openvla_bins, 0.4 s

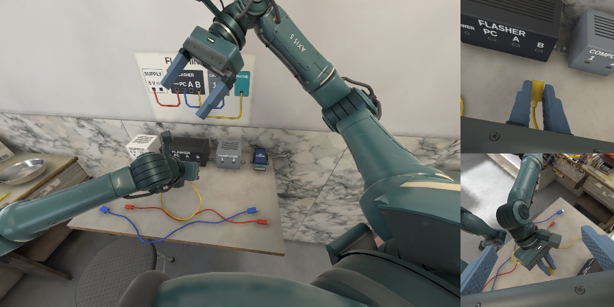R -92 -114 306, -63 77 13, -70 -62 36, 110. L -133 51 504, 9 7 99, 99 6 -9, 15. Base. Head -25 39. Camera 439, 0 -78 -63

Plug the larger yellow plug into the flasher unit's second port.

128 128 128 128 128 128 255 120 126 157 128 125 125 0 128 128 128 128 128
